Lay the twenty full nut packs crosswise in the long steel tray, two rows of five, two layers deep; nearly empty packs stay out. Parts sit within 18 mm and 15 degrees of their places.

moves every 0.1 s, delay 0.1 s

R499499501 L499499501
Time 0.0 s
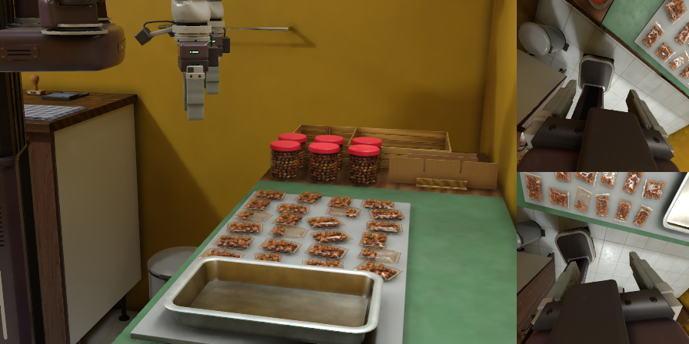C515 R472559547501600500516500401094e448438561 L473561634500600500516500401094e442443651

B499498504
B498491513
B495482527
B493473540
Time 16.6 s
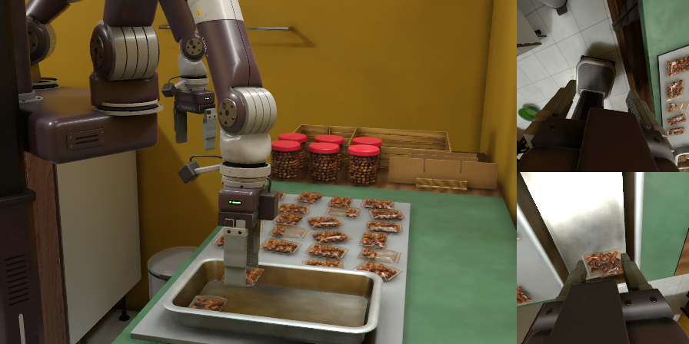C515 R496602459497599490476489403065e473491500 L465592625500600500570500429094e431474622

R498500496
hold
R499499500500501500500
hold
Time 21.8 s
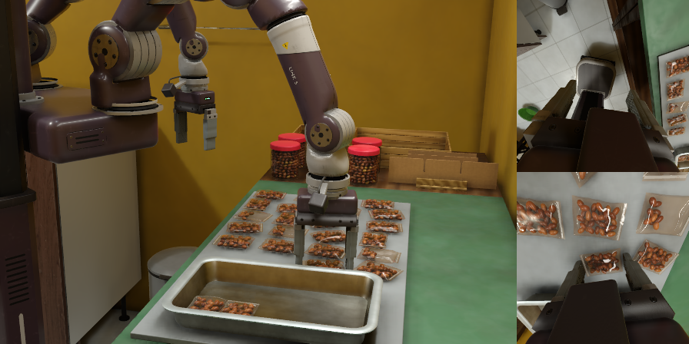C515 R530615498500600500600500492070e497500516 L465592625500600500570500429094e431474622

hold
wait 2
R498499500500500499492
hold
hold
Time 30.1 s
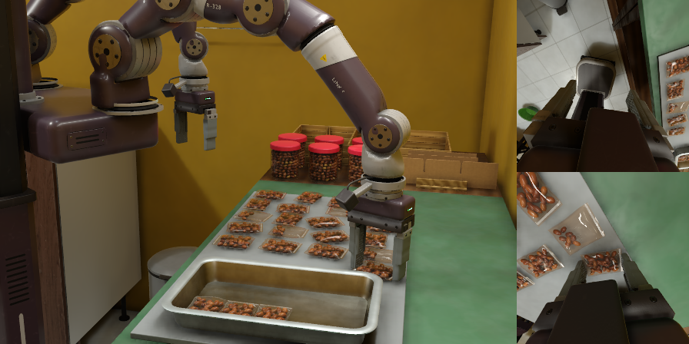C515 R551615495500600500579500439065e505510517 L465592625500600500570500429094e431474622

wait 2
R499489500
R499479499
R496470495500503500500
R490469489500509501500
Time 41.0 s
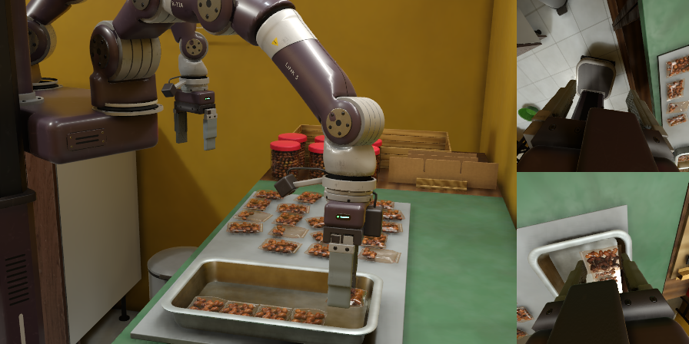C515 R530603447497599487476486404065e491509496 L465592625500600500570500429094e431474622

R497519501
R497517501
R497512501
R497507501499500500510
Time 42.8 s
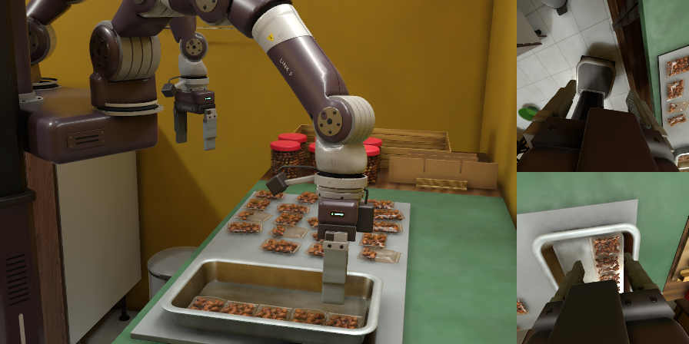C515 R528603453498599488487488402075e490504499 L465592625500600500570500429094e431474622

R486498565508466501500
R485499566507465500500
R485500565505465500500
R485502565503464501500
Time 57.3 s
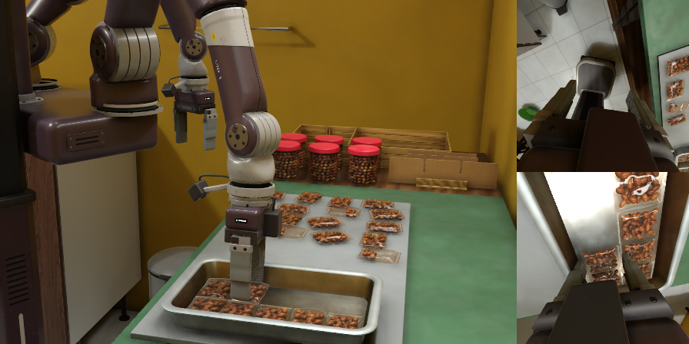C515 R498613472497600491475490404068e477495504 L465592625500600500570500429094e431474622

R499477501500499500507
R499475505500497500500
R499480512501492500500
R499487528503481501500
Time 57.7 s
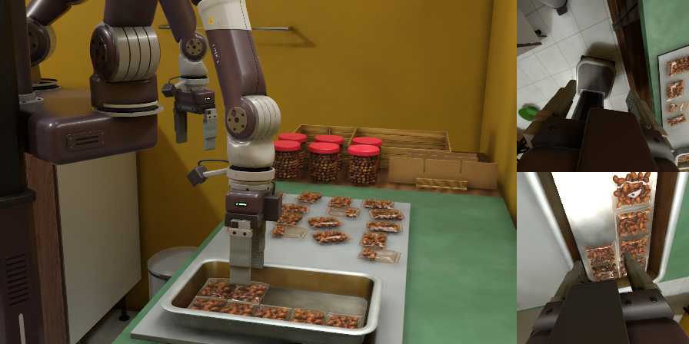C515 R498606473498600491477490403075e476490506 L465592625500600500570500429094e431474622

R499492544505470502500
R498496556506461501500
R497498561506457500500e501489526
R497500563505456500500e502492528
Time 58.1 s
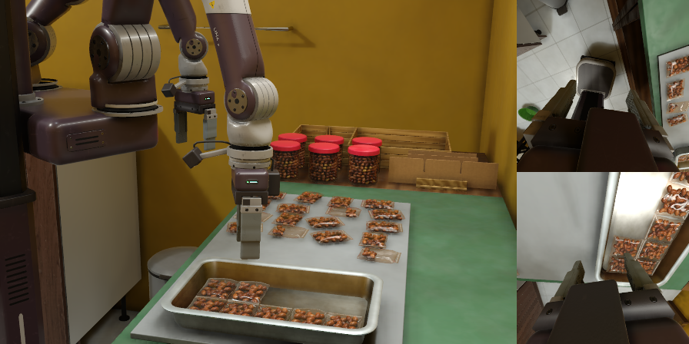C515 R498602490499600495517495402075e475483515 L465592625500600500570500429094e431474622

R497501564504456500500e504494530
R496502563503456500500e505496532
R496504563502456500500
R497506560502457500500
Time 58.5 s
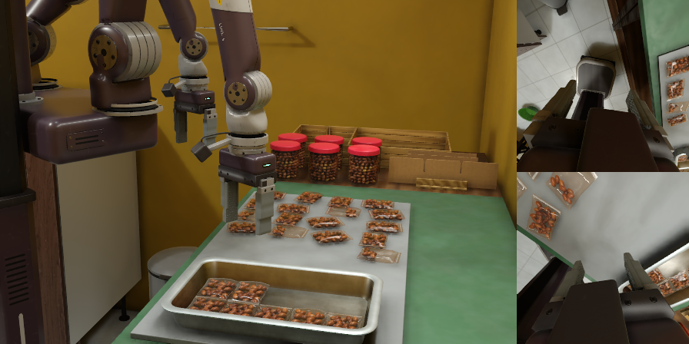C515 R497603520500600499579499438075e477480532 L465592625500600500570500429094e431474622

R497507557502460500500
R497506548502467500500
R497504536501475500500
R497502521501485500500
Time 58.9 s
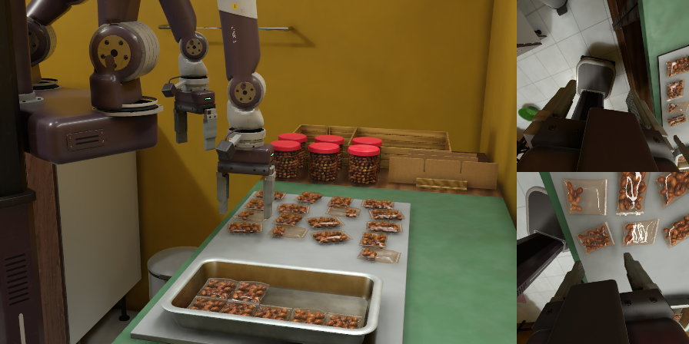C515 R496605540500600499598500483075e480481542 L465592625500600500570500429094e431474621

R499500511501492499500
hold
R499499502
hold
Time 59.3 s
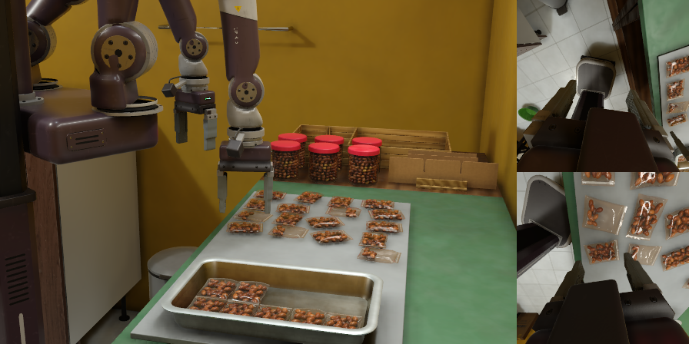C515 R496606546500600500600500498075e480481546 L465592625500600500570500429094e431474621

hold
hold
R499511500
R499521501500501500500e510521500 Le501500500
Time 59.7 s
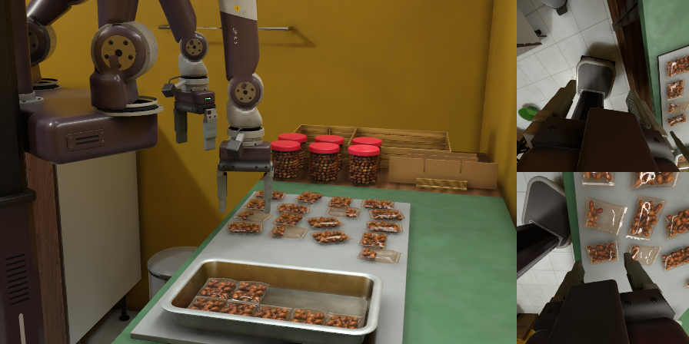C515 R496606546500600500600500498075e480481546 L465592625500600500570500429094e431474621

R499521501e505522500 Le501500501
R499515501e500516500 Le501500499
R499508500e500508499
Re500502499
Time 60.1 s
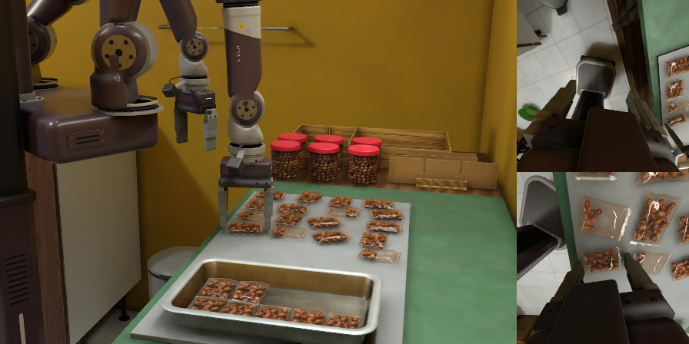C515 R496615546500600500600500497075e483489546 L465592625500600500570500429094e431474622

hold
R499499500500500500482
hold
hold
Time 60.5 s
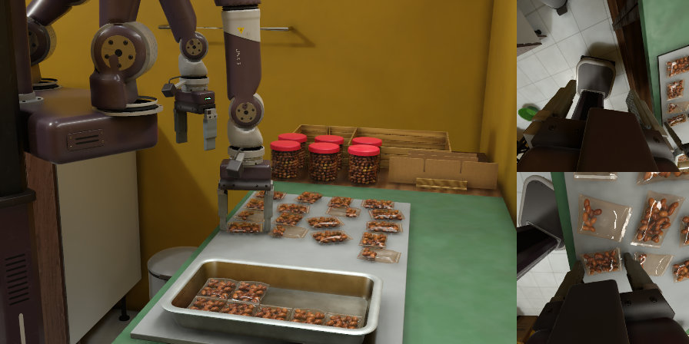C515 R496615546500600500600500497073e483490546 L465592625500600500570500429094e431474622

hold
hold
R498499500500500500491
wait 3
R499489500
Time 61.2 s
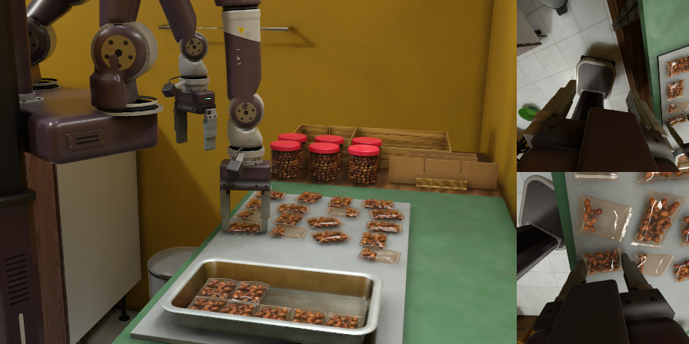C515 R496615546500600500600500497065e483490546 L465592625500600500570500429094e431474622

R500479500
R500471496500503500500
R501469488500509500500
R505471471500520500500e490478482 Le500500501
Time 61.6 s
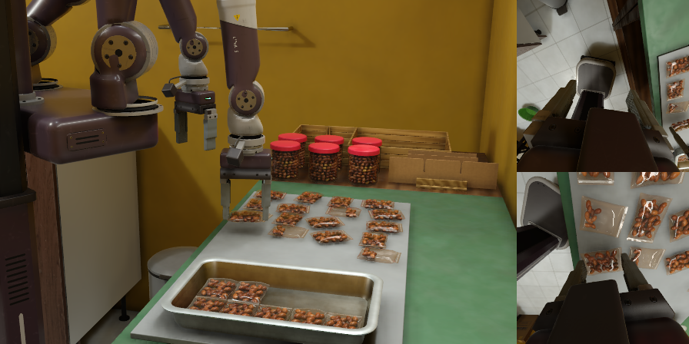C515 R496606545500600500600500494065e476481545 L465592625500600500570500429094e431474622

R508477454500530501500
R510487442500539501500
R512495436499543501500
R512500434498544501500
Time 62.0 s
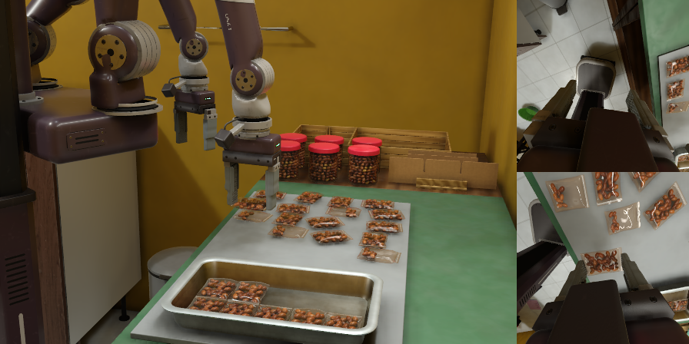C515 R500599528500600502590500457065e475477536 L465592625500600500570500429094e431474622

R511501434497544501500
R511502434496544501500
R511504433494544500500
R511506435493543500500
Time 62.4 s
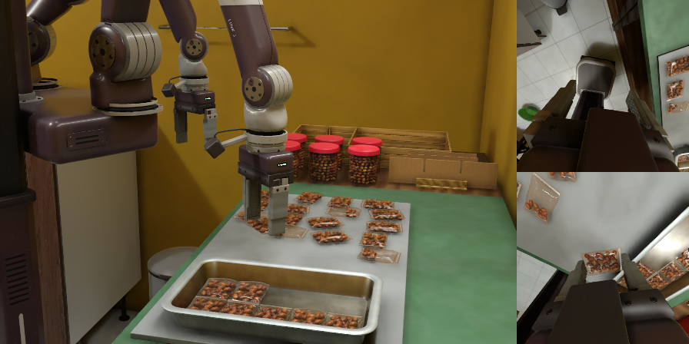C515 R506599497499600500538500408065e479483517 L465592625500600500570500429094e431474622

R510507439493540500500
R508506449494534499500
R506505462495525499500
R504502477496515499500
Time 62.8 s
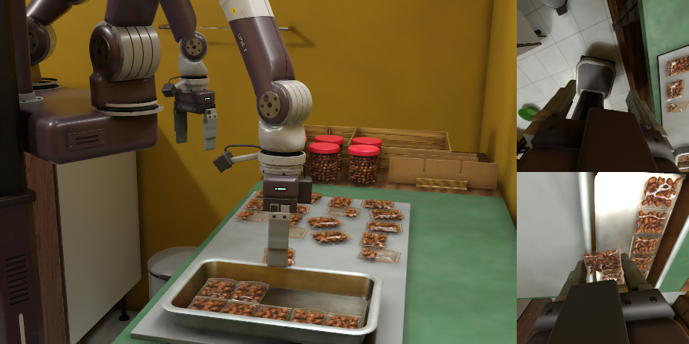C515 R510602474498600493486493401065e481491507 L465592625500600500570500429094e431474622

R501500489497508499500
R500499496
R499499499500501500500
hold
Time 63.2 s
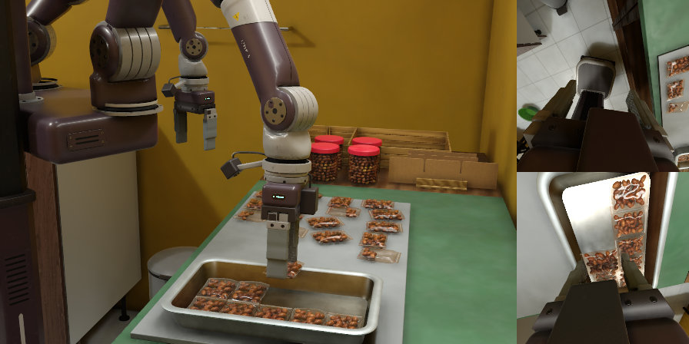C515 R511603469498599490475490404065e481492506 L465592625500600500570500429094e431474622

hold
hold
R499507501
R499515501
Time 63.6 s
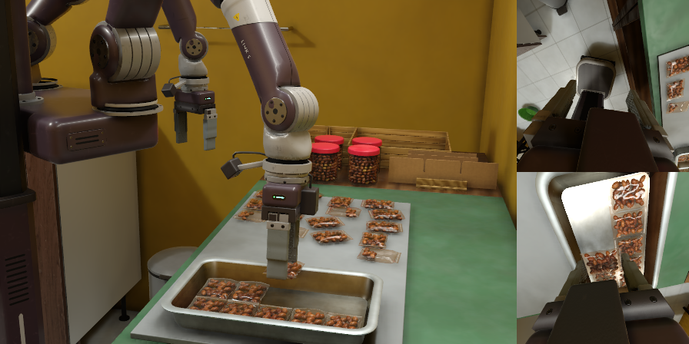C515 R511603469497600491475490404065e481492506 L465592625500600500570500429094e431474622

R499519501
R498517501
R497512501
R496508501499500499510
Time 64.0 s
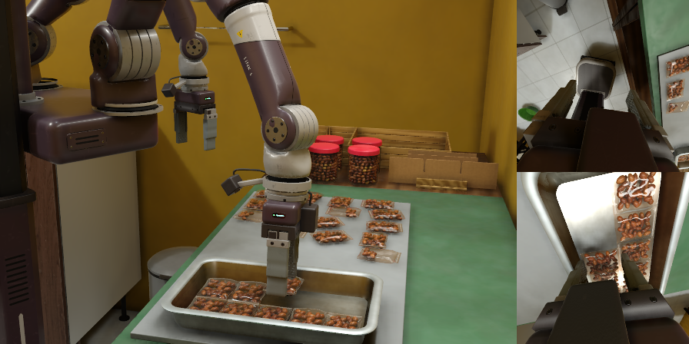C515 R511610469497600491475491404065e483497504 L465592625500600500570500429094e431474622

R498503501499500499503
R499500501500500500500
hold
R499499500
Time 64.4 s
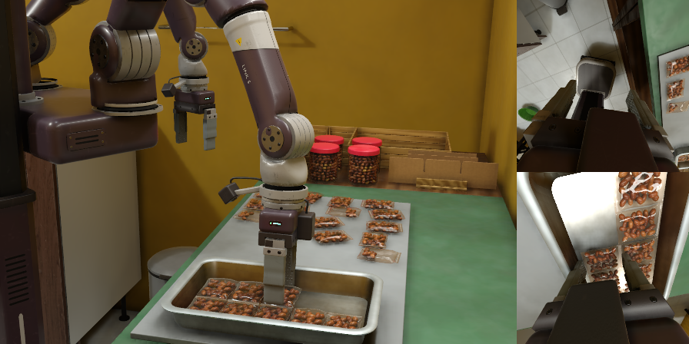C515 R510613469498600490475490404068e484499503 L465592625500600500570500429094e431474622

hold
hold
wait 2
R499488500
R500477501500500500507
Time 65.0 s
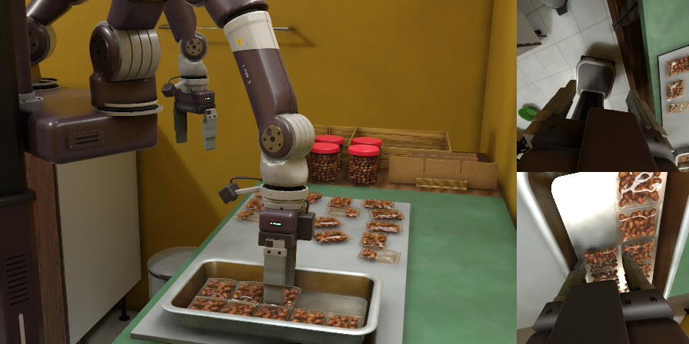C515 R510613469497600491475490404068e484499503 L465592625500600500570500429094e431474622

R501475504500497500500
R503481509501492500500
R508487520503481501500
R513492532504470502500
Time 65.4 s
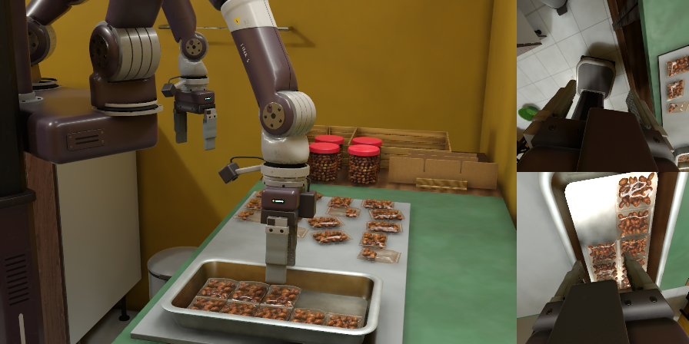C515 R511604471498600491481490402075e482492507 L465592625500600500570500429094e431474622

R517496541505463501500
R518498545505459501500
R518499547505457501500
R518500547505456500500
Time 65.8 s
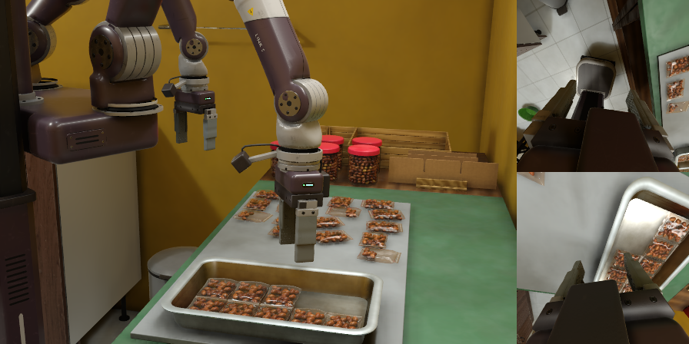C515 R518602487499600495531496405075e485489514 L465592625500600500570500429094e431474622

R519501547504456499500
R519502546502457499500
R518503546501457500500
R518505546501457500500e511507525 Le500499500
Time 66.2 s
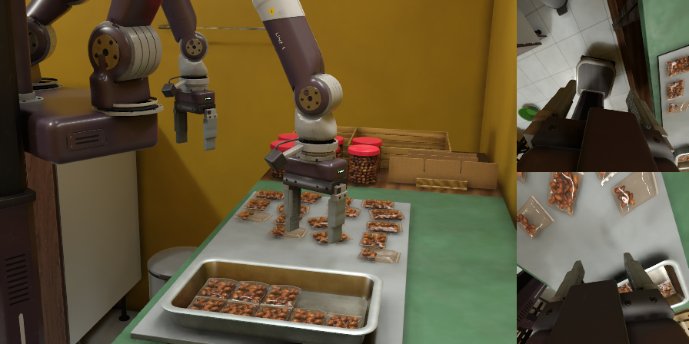C515 R526603506500600499582500442075e490488524 L465592625500600500570500429094e431474622

R518505544502458500500
R517505542502461499500
R513504534501468499500
R509503525501476499500
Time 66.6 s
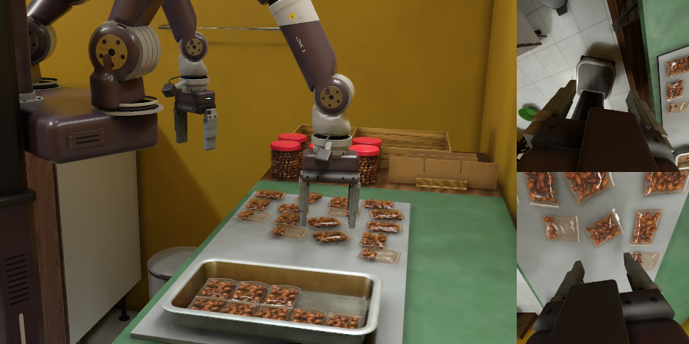C515 R535605527500600500600500505075e496491536 L465592625500600500570500429094e431474622

R506502516501485499500
R503501508501492500500
hold
hold
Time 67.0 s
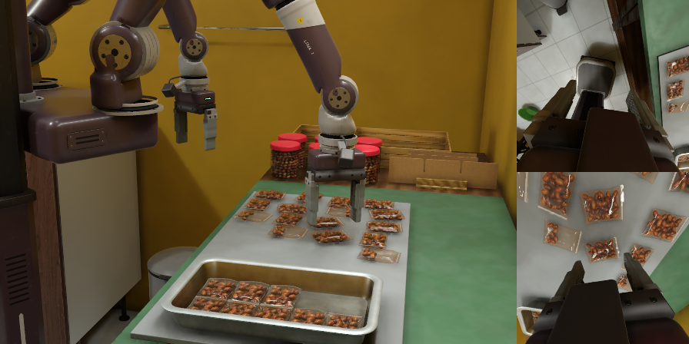C515 R537606532499600500597501524075e498493539 L465592625500600500570500429094e431474622

R499498500500500499500
hold
hold
hold
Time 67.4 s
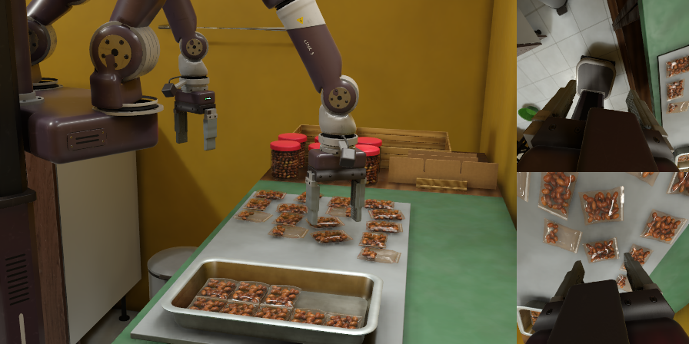C515 R537606533500600500597500525075e498492539 L465592625500600500570500429094e431474622

R498511500
R498521500500499500500
R498522500
R499515500
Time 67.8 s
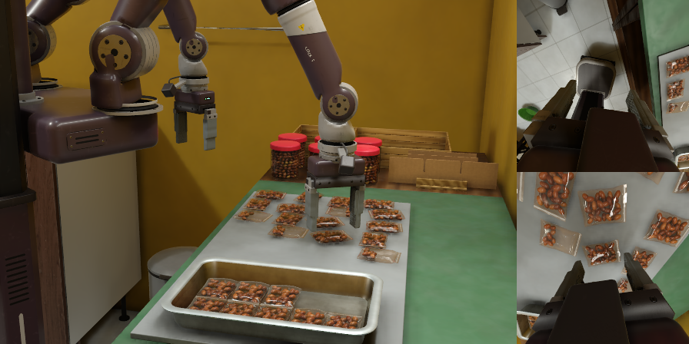C515 R537611533500600500597500526075e499496538 L465592625500600500570500429094e431474622

R498507501
hold
R499499500
R499499500500500500482
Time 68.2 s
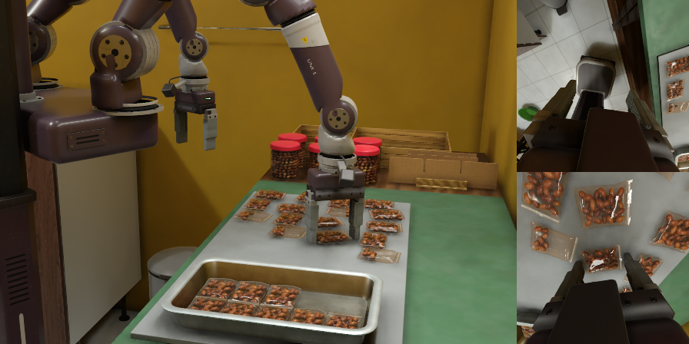C515 R537615533500600500597500526075e501499538 L465592625500600500570500429094e431474622

hold
hold
hold
hold
R499499500500500499492
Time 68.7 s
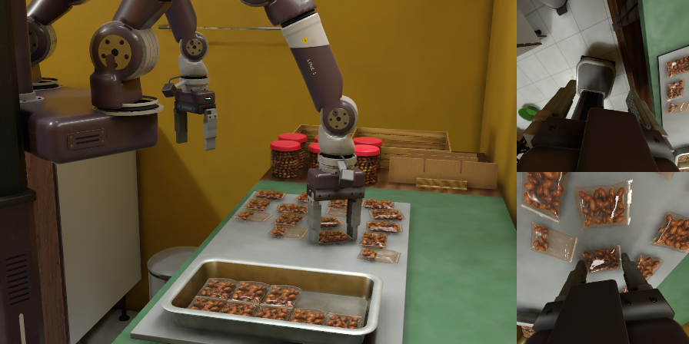C515 R537615533500600500597500526065e501499538 L465592625500600500570500429094e431474622

hold
hold
R499489499500500500490
R499479499500501500500
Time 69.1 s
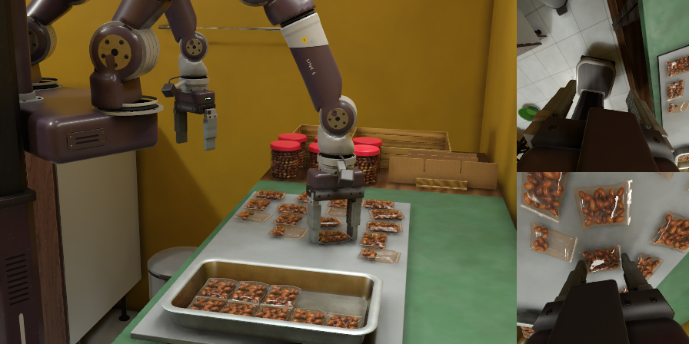C515 R537615533500600500597500526065e501499538 L465592625500600500570500429094e431474622

R498471496500504500500
R497468491500508500500
R494471479500518501500
R491478467500530501500
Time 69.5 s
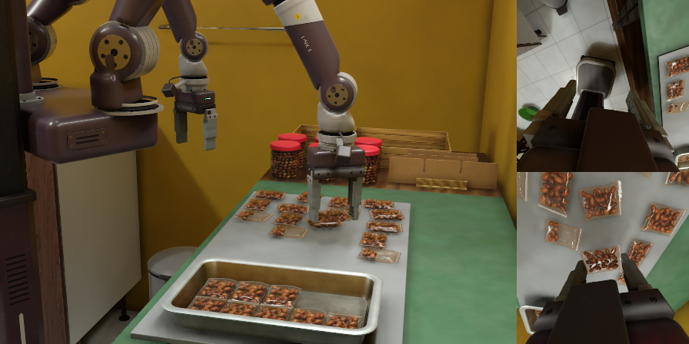C515 R536602528501600500599499512065e495489536 L465592625500600500570500429094e431474622

R489488458500538501500
R488495454499542501500
R488499453499543501500
R488499453499543500500
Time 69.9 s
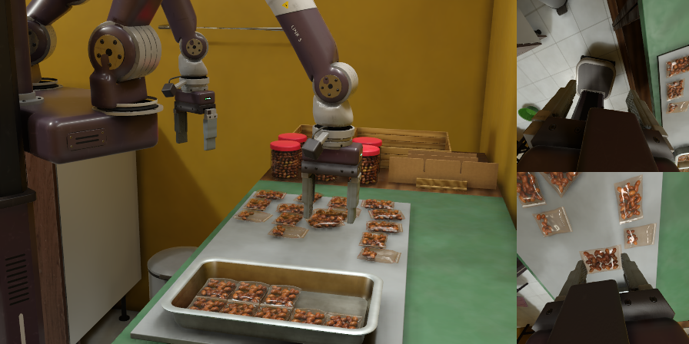C515 R532599512500600501592500462065e492487529 L465592625500600500570500429094e431474622

R488500452498543500500
R487502451497544501500
R487504451496544500500
R487505452495543500500
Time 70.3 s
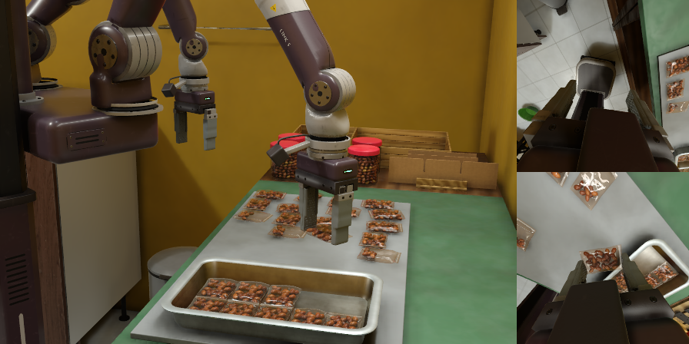C515 R528599492500600499551500414065e490489518 L465592625500600500570500429094e431474622

R488505454494541500500
R489505456494539499500
R490504463495533499500
R492503472496525499500
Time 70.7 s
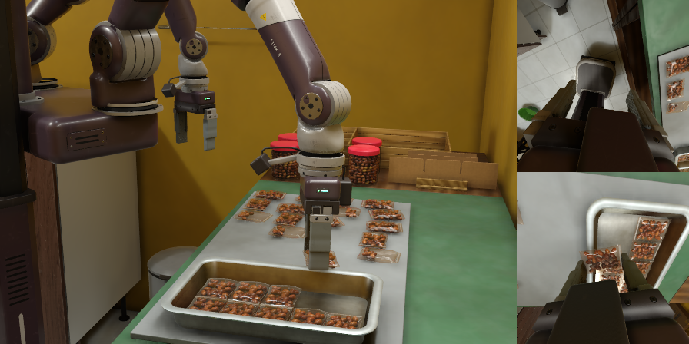C515 R523602473498600493494493400065e488494508 L465592625500600500570500429094e431474622

R495502484497515499500
R497501492498507500500
R499500497499502500500
hold
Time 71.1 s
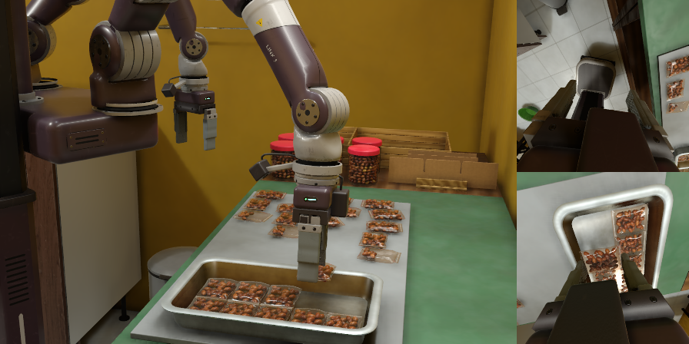C515 R522603466497600490476490404065e487496505 L465592625500600500570500429094e431474622

hold
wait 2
R499507501
R499515501500501500500
R498518501
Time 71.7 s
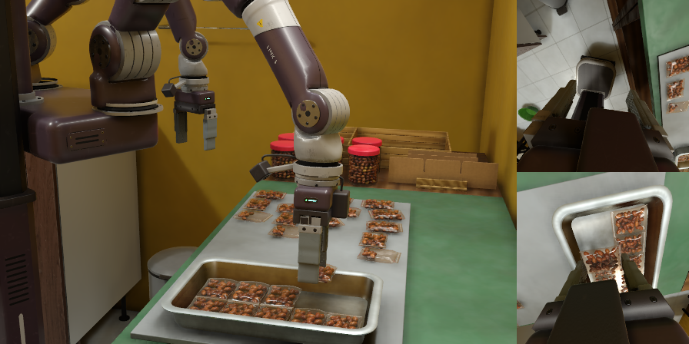C515 R522605466497600491475490404065e488499504 L465592625500600500570500429094e431474622

R498517501
R497513501
R497507501500500499510
R497503501500500500503
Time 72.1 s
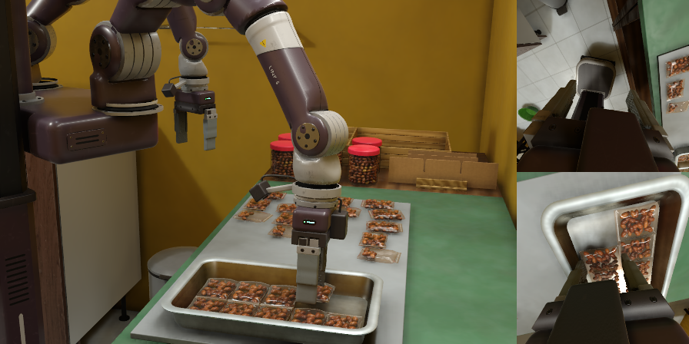C515 R521611466497600491475490404065e489502503 L465592625500600500570500429094e431474622

hold
hold
hold
hold
hold
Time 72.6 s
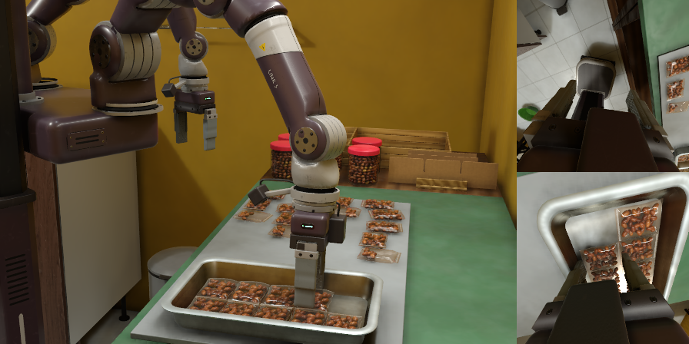C515 R521612467497600491475490404068e489503503 L465592625500600500570500429094e431474622

R499488501
R499477501500499499507
R500474505500497500500
R501478512501492501500
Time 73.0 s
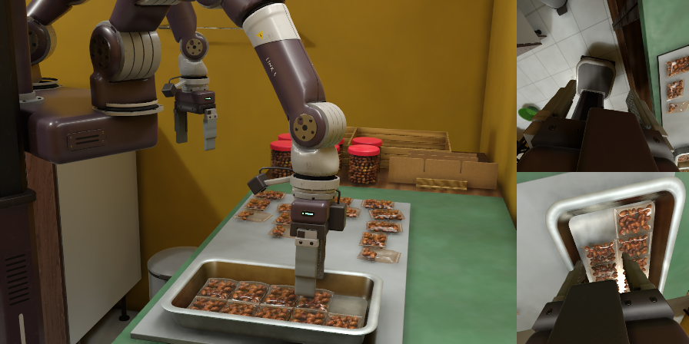C515 R521607467498600490476490404075e488499504 L465592625500600500570500429094e431474622

R504485528503482501500
R507492544504471501500
R509496555504464501500
R511498560505460501500e506492528
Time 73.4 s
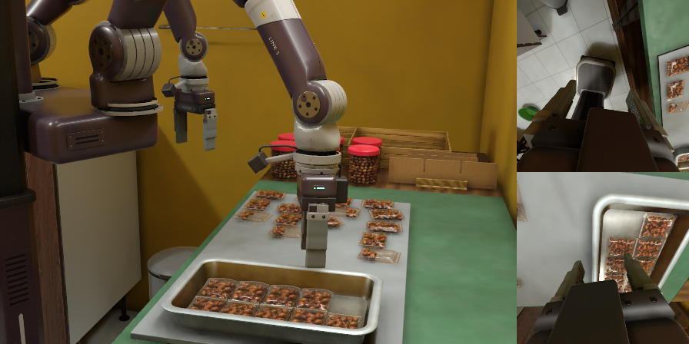C515 R523601481499600493507493400075e488492510 L465592625500600500570500429094e431474622

R510499563505458501500e507494530
R510499563505458500500e507494530
R510500563504458500500e508496530
R510503563503458500500e509499532
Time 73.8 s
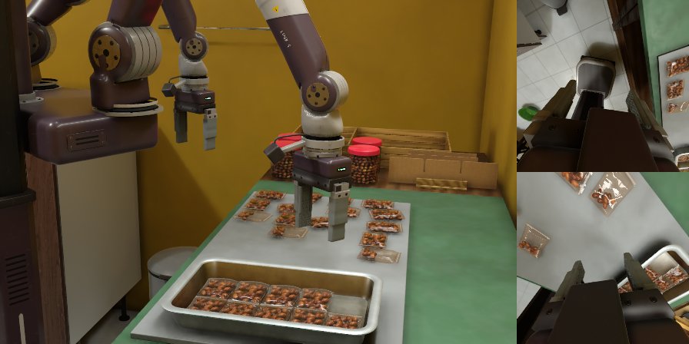C515 R528601507500600498563499422075e490488523 L465592625500600500570500429094e431474622

R511504562502458500500e510502533
R510505562501458500500e510503533
R509506560501459500500e510505533
R509506556502462500500e508508531 Le501500500
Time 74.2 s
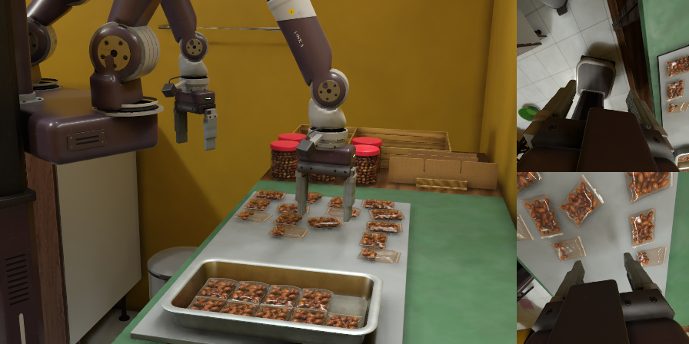C515 R533603533500600499596500473075e494488538 L465592625500600500570500429094e431474622

R507505546502469500500
R505504535501476499500
R503502521501485499500
R502501511501493500500
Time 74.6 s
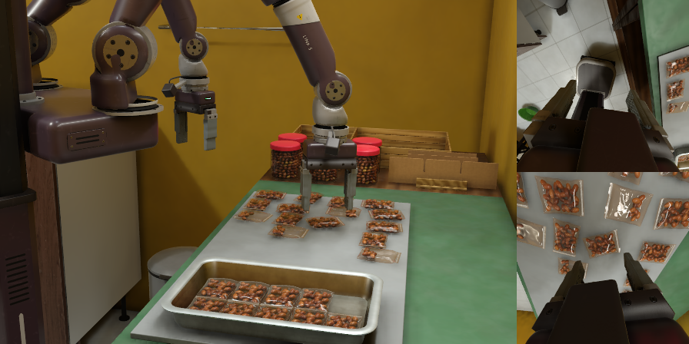C515 R536606551500600499599500515075e497491549 L465592625500600500570500429094e431474621

hold
R499499501
hold
hold
hold
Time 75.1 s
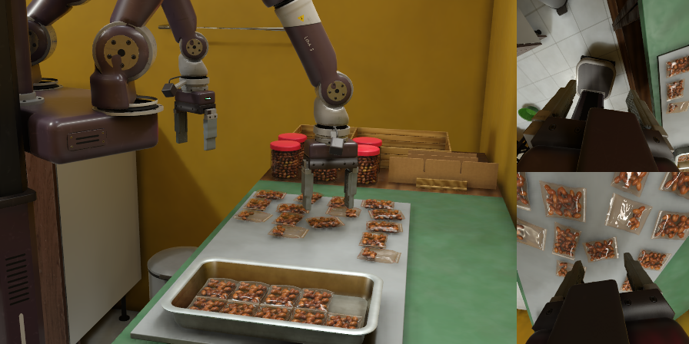C515 R537606552500600500598500518075e497492550 L465592625500600500570500429094e431474622

hold
hold
hold
R498499500
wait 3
R498510501
R497520501500501499500
R498521501
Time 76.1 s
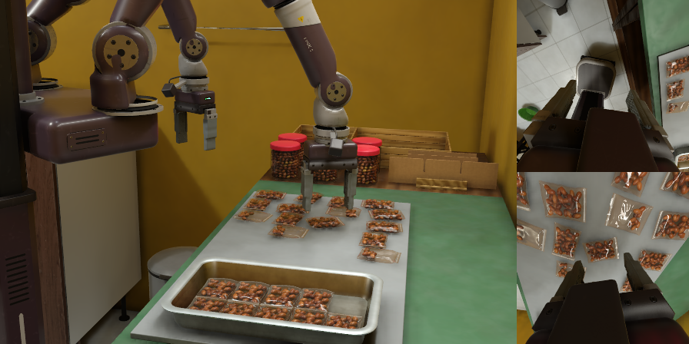C515 R536608553499600500598501518075e498493551 L465592625500600500570500429094e431474622

R499515500
R499507500
hold
hold
